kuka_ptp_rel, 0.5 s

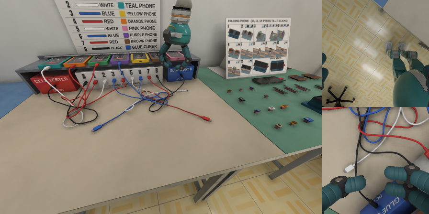R joints 47 81 -44 100 86 -80 16, 437 -407 104, 8 4 -100, 97 23 8, 22, tips 0 -20 130, 12 19 131, -12 19 131. L joints -4 145 30 86 -36 100 -70, 346 331 490, 0 0 -100, 0 -100 0, 126, tips 0 75 145, 12 -74 147, -12 -74 147. Torso joints 488. Base. Head -46 39. Camera 168 -61 256, 54 -56 -63, -72 -70 0

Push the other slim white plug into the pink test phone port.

R: PTP_REL {A1 -5.24, A2 4.04, A3 -1.27, A4 2.41, A5 -0.05, A6 2.10, A7 40.34}
R: GRIP(21.6)
L: PTP_REL {A1 0.19, A2 -0.06, A3 0.00, A4 0.02, A5 -0.03, A6 0.08, A7 0.05}
